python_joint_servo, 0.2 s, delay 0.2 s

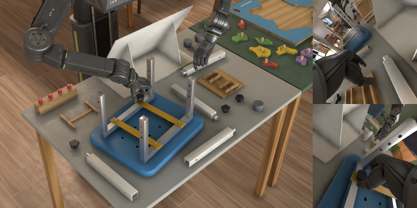R joints 58 62 -85 109 -82 46 127, 410 -176 84, 0 0 -100, 6 100 0, 19, tips 13 16 105, 13 57 105, 5 38 53, -8 36 47, -18 35 43. L joints 83 56 -120 109 103 -26 -45, 413 158 70, 1 0 -100, -15 99 0, 23, tips 13 -15 105, 13 -64 105, 5 -36 62, -8 -34 55, -18 -33 50. Torso joints 705. Base. Camera 1412 -1037 1203, -55 52 -66, 68 73 1
right.servo_j([1.008, 1.078, -1.479, 1.898, -1.436, 0.801, 2.219])
right.gripper.move(0.019)
right.move_thumb(0.013, 0.016, 0.105)
right.move_index(0.013, 0.057, 0.105)
right.move_middle(0.005, 0.038, 0.053)
right.move_ring(-0.008, 0.036, 0.047)
right.move_little(-0.018, 0.035, 0.043)
left.servo_j([1.457, 0.976, -2.097, 1.907, 1.793, -0.455, -0.792])
left.gripper.move(0.023)
left.move_thumb(0.013, -0.015, 0.105)
left.move_index(0.013, -0.064, 0.105)
left.move_middle(0.005, -0.036, 0.062)
left.move_ring(-0.008, -0.034, 0.055)
left.move_little(-0.018, -0.033, 0.050)
torso.move(0.705)
base.move(0.000, 0.000, 0.000)

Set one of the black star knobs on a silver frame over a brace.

right.servo_j([0.984, 1.133, -1.501, 2.009, -1.749, 0.648, 2.729])
right.gripper.move(0.003)
right.move_thumb(0.014, 0.031, 0.102)
right.move_index(0.015, 0.043, 0.101)
right.move_ring(-0.009, 0.036, 0.047)
right.move_little(-0.018, 0.035, 0.042)
left.servo_j([1.457, 0.976, -2.096, 1.906, 1.794, -0.456, -0.792])
left.move_thumb(0.013, -0.015, 0.104)
left.move_index(0.012, -0.064, 0.105)
left.move_middle(0.005, -0.037, 0.061)
left.move_little(-0.018, -0.033, 0.049)
